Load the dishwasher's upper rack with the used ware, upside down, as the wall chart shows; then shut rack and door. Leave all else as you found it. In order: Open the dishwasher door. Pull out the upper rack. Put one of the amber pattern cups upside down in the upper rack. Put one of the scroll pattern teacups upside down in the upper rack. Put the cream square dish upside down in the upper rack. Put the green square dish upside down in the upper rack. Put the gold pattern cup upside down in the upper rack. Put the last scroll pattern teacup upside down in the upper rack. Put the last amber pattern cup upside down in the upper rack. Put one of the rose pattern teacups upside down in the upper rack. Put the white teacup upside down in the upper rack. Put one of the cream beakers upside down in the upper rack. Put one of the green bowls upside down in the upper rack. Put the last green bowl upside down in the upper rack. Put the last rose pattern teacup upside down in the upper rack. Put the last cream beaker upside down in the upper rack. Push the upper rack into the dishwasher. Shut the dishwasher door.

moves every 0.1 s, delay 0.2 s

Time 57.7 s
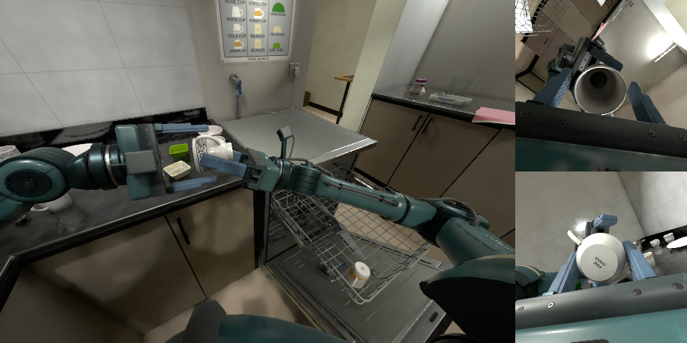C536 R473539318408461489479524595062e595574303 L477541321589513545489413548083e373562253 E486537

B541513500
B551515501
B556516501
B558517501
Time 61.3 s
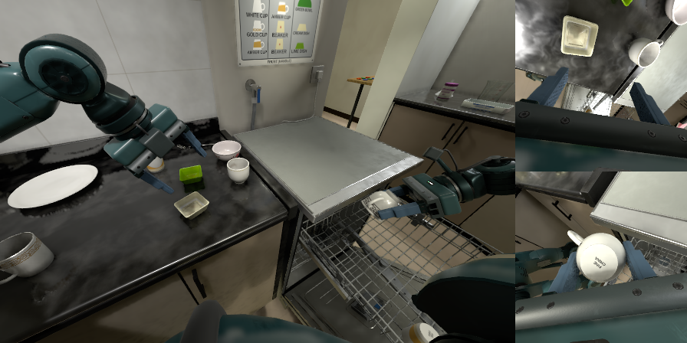C537 R576587325421559515533522592062e626518252 L460557326524592529560462570091e386534276 E486537

R535545522499504482500 L496518503495499517500
R532546523499505483500 L496518502495500516500
R527547525500505483500 L496517501496500516500
R524548526500505482500 L497517501496499516500e518488511
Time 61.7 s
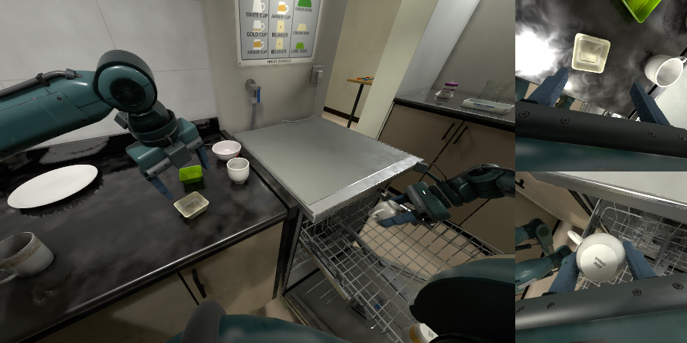C537 R591606334440578518544513589062e627524260 L459565327500597523566483573091e394530282 E486537

R520549528500504483500 L497518501497499513500e516486508
R516548529500504486500 L497517501497500508500e510493505
R509548530500503490500 L498511501498500504500
R504547531500502494500e488556520
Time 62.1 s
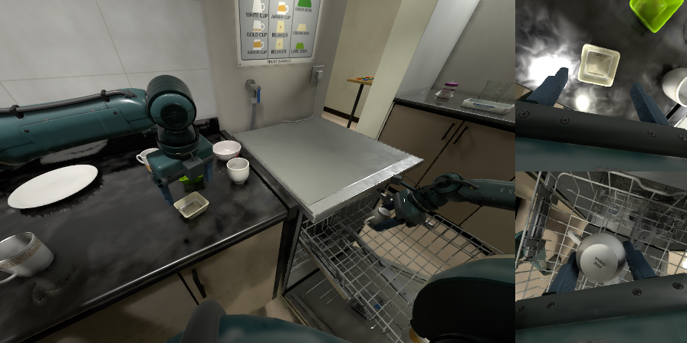C537 R600627346460589521550503586062e627541269 L457572328482597518568499574091e400526285 E486537

R498545531
R493539529
R491532522
R492522517
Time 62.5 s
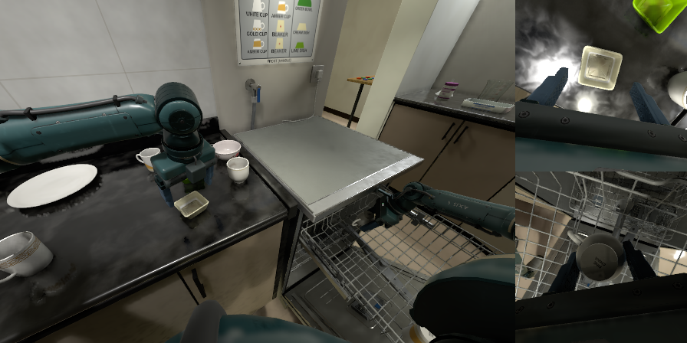C537 R600646359465591521552500585062e620563279 L457573328481597517567500574091e401526286 E486537

R495511509
hold
R500499501
hold
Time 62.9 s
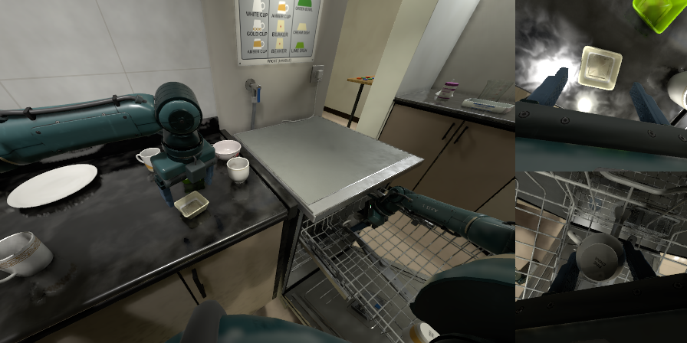C537 R598652363466591521552500585062e615570283 L457573328481597517567500574091e401526286 E486537

R499501501 L499502500
R498509503 L497512501
R497518504 L496522502
R496521505 L495528504
R497519505 L495526504
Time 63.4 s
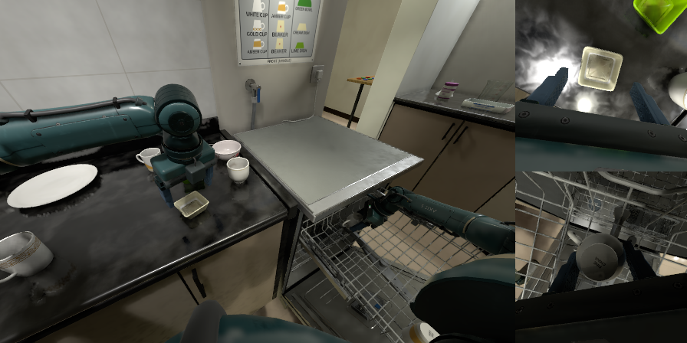C536 R598654364465591521552500586062e613572285 L457576328481597517567500574091e400529286 E486537

R498515503 L495521503500499500500
R498511502 L497515502
R499505501 L498508501
L499503501
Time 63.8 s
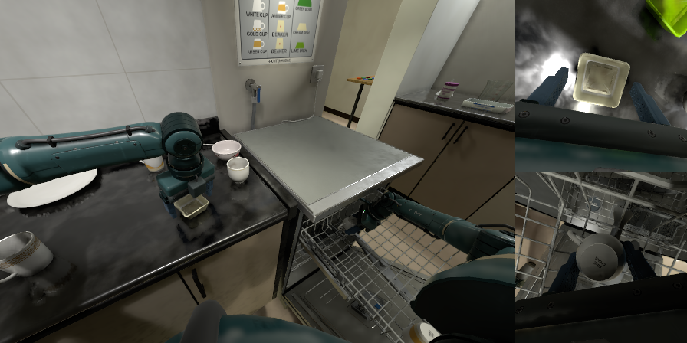C537 R597662366465591521552500585062e609577288 L455586330481597517567500574091e399534286 E486537

hold
R501501499499500500514 L501500500500500500494
hold
R500501500 L500500500500500500494
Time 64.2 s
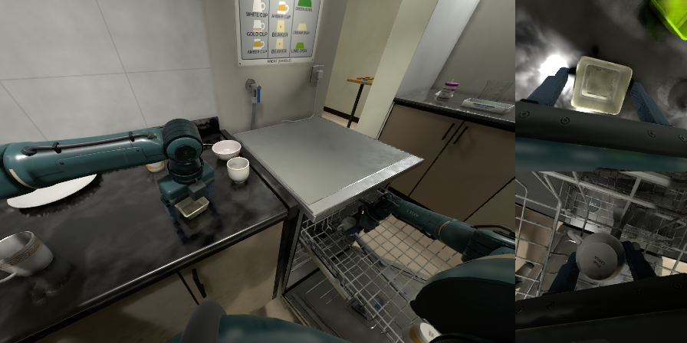C537 R596663366465591522552499586062e608577288 L454588330481597517567500575091e399534286 E486537

L500500500500500500494
hold
R500500500 L500500500500500500494
hold
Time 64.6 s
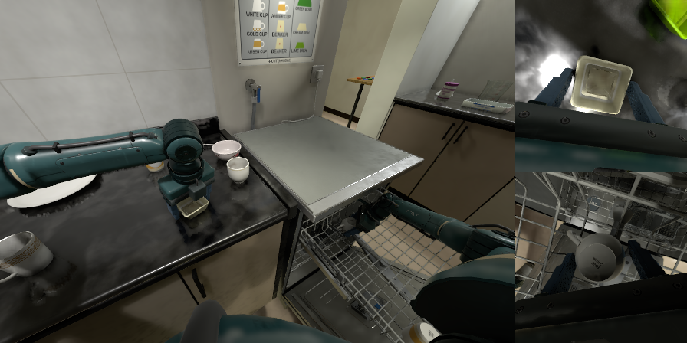C537 R597663366466592521552500585076e608577288 L454588330481597517567500575079e399534286 E486537

L500500500500500500494
hold
L500500500500500500494
hold
